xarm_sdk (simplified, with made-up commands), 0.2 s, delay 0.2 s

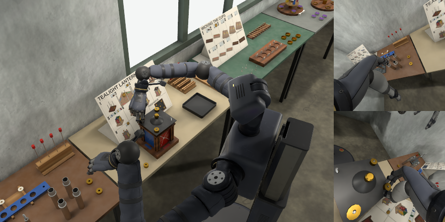R 559 -75 188, 1 0 -100, -25 97 0, 19, tips 16 29 124, 24 63 126, 6 62 126, -10 42 56, -22 42 51. L 442 344 347, 0 0 -100, -100 0 0, 96, tips 15 12 123, 21 -106 124, 4 -106 125, -13 -107 122, -28 -104 102. Base. Camera -26 826 1287, 32 -64 -70, -90 -45 0
right.set_servo_cartesian([559.1, -74.6, 188.4, -179.9, 0.7, -165.5])
right.set_gripper_position(166)
right.move_thumb(15.8, 28.8, 124.1)
right.move_index(24.5, 62.8, 125.8)
right.move_middle(6.1, 62.1, 126.0)
right.move_ring(-10.1, 41.7, 56.0)
right.move_little(-21.9, 41.6, 50.8)
left.set_servo_cartesian([442.3, 343.8, 347.2, 180.0, -0.1, -90.0])
left.set_gripper_position(850)
left.move_thumb(15.0, 12.0, 123.1)
left.move_index(21.1, -105.7, 124.2)
left.move_middle(4.0, -106.2, 125.3)
left.move_ring(-12.6, -106.9, 121.5)
left.move_little(-28.2, -104.4, 102.2)
base.move(0.0, 0.0, 0.0)

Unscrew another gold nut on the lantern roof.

right.set_servo_cartesian([559.3, -75.9, 187.9, -179.9, 0.0, -199.0])
right.set_gripper_position(231)
right.move_thumb(15.8, 25.2, 124.1)
right.move_index(24.5, 65.8, 125.8)
right.move_middle(6.1, 65.7, 125.9)
right.move_ring(-10.5, 42.0, 55.8)
right.move_little(-21.5, 41.6, 50.6)
left.set_servo_cartesian([442.6, 343.4, 347.2, 179.9, 0.0, -90.0])
base.move(0.1, 0.1, 0.0)
